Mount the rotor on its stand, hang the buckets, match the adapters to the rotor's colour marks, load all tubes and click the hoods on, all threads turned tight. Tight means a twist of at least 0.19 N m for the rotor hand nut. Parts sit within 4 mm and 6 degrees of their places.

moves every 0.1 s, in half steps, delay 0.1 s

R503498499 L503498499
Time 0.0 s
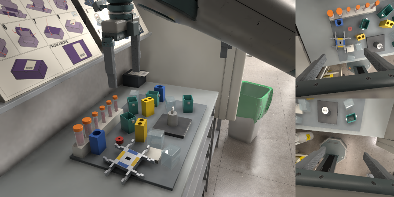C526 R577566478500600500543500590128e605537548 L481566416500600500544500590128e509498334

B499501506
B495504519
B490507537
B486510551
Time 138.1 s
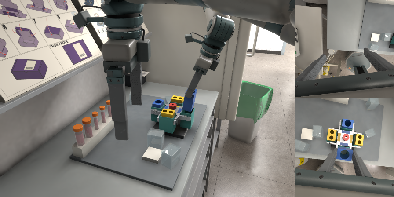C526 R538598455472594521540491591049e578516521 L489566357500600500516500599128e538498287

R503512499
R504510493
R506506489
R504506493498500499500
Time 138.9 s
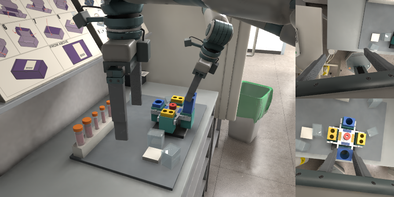C526 R538603455474595519540493591049e578520522 L489566357500600500516500599128e538498287

R496554512486500493500e520540526
R499554506489500494500
R501548503493500496500
R502534501
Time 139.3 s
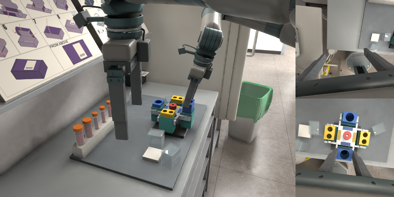C526 R537612457479597510540500592049e582527527 L489566357500600500516500599128e538498287

R503522499
R501510498
hold
hold
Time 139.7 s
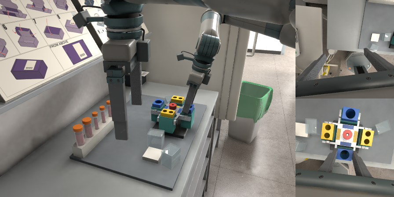C526 R537617457479597508540501592049e582530528 L489566357500600500516500599128e538498287

hold
R503498499500500500514
hold
hold
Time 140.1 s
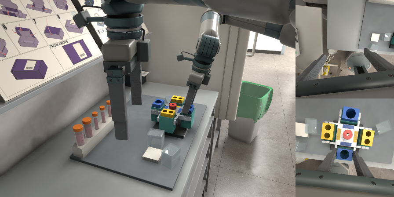C526 R537617457479597508540501592063e582531528 L489566357500600500516500599128e538498287

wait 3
R497476501
R488456505502500501500
R462450512504500505500
R433462519504500509481
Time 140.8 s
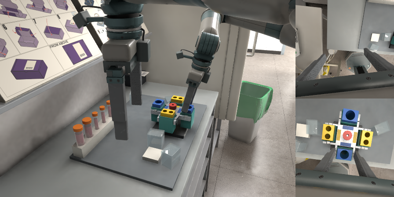C526 R536614457479597508540501592063e582529528 L489566357500600500516500599128e538498287

R406476530505500512500e489490490
R388486536506500514500e484498487
R380488539508500515500e476502481
R379490538507500517500e474506480
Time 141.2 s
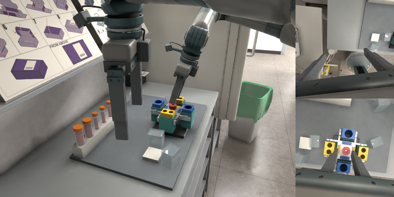C526 R521609462474596511540500592044e581526527 L489566357500600500516500599128e538498287

R379488538507500517500e474506480
R380490539507500517500e470508475
R379490538507500517500e470510475
R379490538507500517500e466512471
